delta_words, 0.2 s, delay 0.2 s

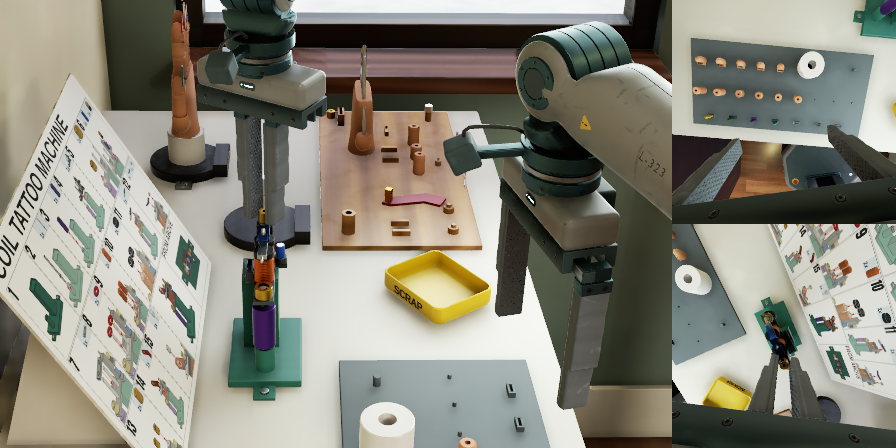R -70 595 1055, 0 100 0, -86 0 51, 17. L 188 590 804, 0 100 0, -26 0 97, 128. Base. Camera 767, 1 50 86, 100 -1 0

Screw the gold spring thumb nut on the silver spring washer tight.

R right 1 ccw 53 open 1 L right 0
